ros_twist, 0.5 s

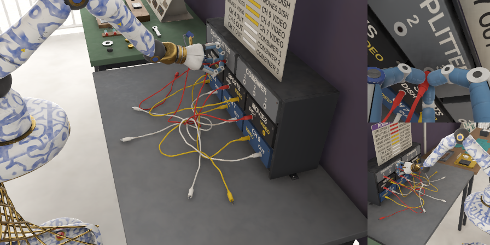R 774 65 1041, 96 -2 -28, 13 -86 49, 8, tips 0 -14 131, 8 3 130, -12 7 131. Base. Camera 315 -970 1628, 23 76 -60, 96 -30 -1

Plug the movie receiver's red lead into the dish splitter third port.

twist: {linear: {x: 0.005, y: -0.001, z: -0.001}, angular: {x: 0.00, y: 0.00, z: 0.00}}
gripper: {position: 0.000}
thumb: {thumb_x: 0.000, thumb_y: 0.000, thumb_z: 0.000}
index: {index_x: -0.006, index_y: -0.002, index_z: -0.005}
middle: {middle_x: 0.000, middle_y: 0.000, middle_z: 0.002}
cmd_vel: {linear: {x: 0.000, y: 0.000}, angular: {z: 0.000}}
